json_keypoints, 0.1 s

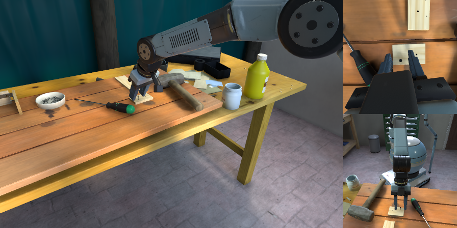R 728 814 34, 30 35 -89, 80 -60 3, 37. Camera -46 594 437, 85 10 -52, 13 -99 4
{"arm": {"points": [691.5, 771.4, 140.4, 704.8, 830.7, 33.1, 750.5, 796.5, 35.1]}}

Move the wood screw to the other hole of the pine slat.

{"arm": {"points": [691.3, 770.8, 158.8, 704.7, 830.0, 51.5, 750.4, 795.8, 53.5]}}
